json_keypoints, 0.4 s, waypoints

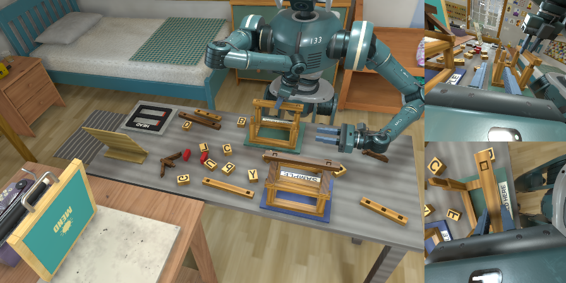R 221 -49 150, 1 -31 -95, -100 -6 1, 24. L 341 141 132, 6 -100 0, -100 -6 0, 37. Base. Camera 1253 183 1001, -62 -35 -70, -38 92 -12
{"right": {"points": [220.5, -12.4, 264.2, 243.4, -48.2, 149.9, 199.5, -50.7, 150.3]}, "left": {"points": [334.4, 260.9, 131.9, 313.0, 139.5, 131.5, 369.7, 142.8, 131.6]}, "base": [0.0, 0.0, 0.000]}

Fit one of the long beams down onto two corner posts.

{"right": {"points": [220.7, -14.6, 237.3, 231.8, -50.7, 123.0, 211.9, -51.9, 123.1]}, "left": {"points": [334.7, 260.9, 131.8, 313.3, 139.5, 131.4, 370.0, 142.7, 131.5]}, "base": [-0.5, 0.1, 0.000]}
